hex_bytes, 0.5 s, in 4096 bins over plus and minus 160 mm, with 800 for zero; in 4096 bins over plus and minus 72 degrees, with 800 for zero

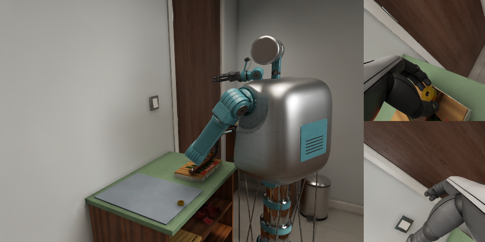R 208 108 1525, -98 3 -17, -16 23 96, 96, tips 15 -12 123, 21 106 124, 4 106 125. L 157 542 1440, 0 100 0, 57 0 -82, 33, tips 16 -23 125, 24 -71 125, 7 -70 125. Base. Camera 615, -1 23 97, 100 4 0

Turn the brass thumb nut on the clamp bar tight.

8008008008008008000008008008008008008008008008007FD7EE80E80880182CE677FF7D27F77FB8527FC800820800800800800
